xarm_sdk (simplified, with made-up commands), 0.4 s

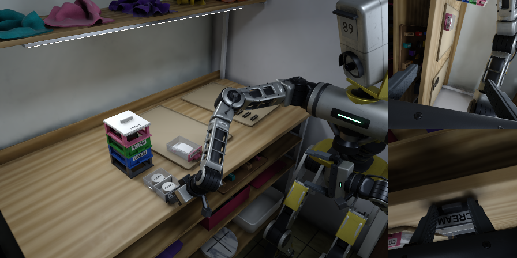R 564 -325 16, 1 -64 -77, 100 2 0, 48. L 265 -27 146, 0 -99 -17, 0 -17 99, 110. Base. Camera 1029 222 738, -59 -61 -53, -72 70 1
right.set_servo_cartesian([563.8, -325.0, 16.3, -179.8, 39.7, 91.4])
right.set_gripper_position(370)
left.set_servo_cartesian([265.1, -26.9, 146.0, 99.9, 0.0, -0.1])
left.set_gripper_position(850)
base.move(0.0, 0.0, 0.0)

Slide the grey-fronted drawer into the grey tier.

right.set_servo_cartesian([563.8, -325.1, 16.3, -179.8, 39.6, 91.4])
right.set_gripper_position(61)
base.move(0.2, 0.0, 0.0)
